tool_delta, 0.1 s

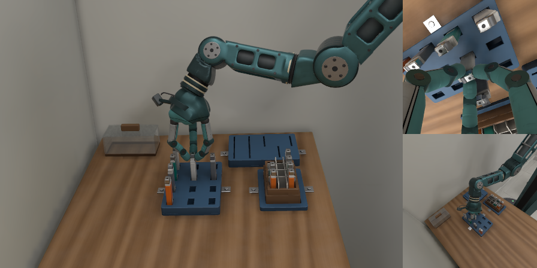R -54 600 1133, 0 100 0, 89 0 45, 12, tips 0 -16 152, 12 7 152, -12 7 152. Base. Camera 686, -2 44 90, 100 6 0

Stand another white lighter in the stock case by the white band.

R500500494500500500488t500511494i488493492m514491491 B500500500
